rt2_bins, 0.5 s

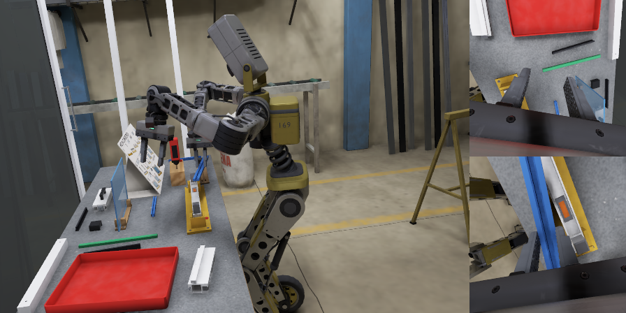R 301 -34 892, -1 26 -97, 100 3 0, 24. L 363 404 1062, 21 14 -97, 97 -19 18, 50. Base. Camera -50 1557 1436, 12 -94 -31, -99 -10 -8

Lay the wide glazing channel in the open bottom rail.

0 128 128 128 128 128 128 255 128 128 128 128 128 128 140 141 129 164
